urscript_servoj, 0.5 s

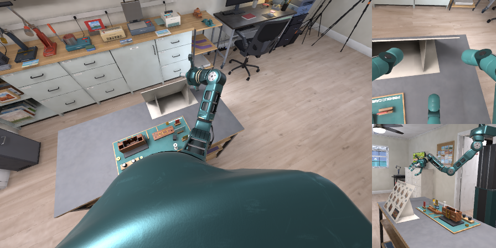R joints 39 37 91 58 -87 84, 634 -270 362, 72 -19 -67, -42 -88 -20, 85, tips 0 -53 153, 43 25 153, -43 25 153. Torso joints 841. Base. Camera 92 -24 858, 46 -18 -87, -35 -94 0
servoj([0.6786, 0.6541, 1.5957, 1.0079, -1.5244, 1.4663])
rq_move(109)
set_thumb([0.000, -0.053, 0.153])
set_index([0.043, 0.025, 0.153])
set_middle([-0.043, 0.025, 0.153])
set_torso([0.841])
set_base([0.000, 0.000, 0.0000])

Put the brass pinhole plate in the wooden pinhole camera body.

servoj([0.5586, 0.9449, 0.9788, 1.1902, -1.5993, 1.1541])
set_thumb([0.000, -0.050, 0.152])
set_index([0.044, 0.025, 0.153])
set_middle([-0.044, 0.025, 0.153])
set_base([0.000, 0.000, -0.0001])
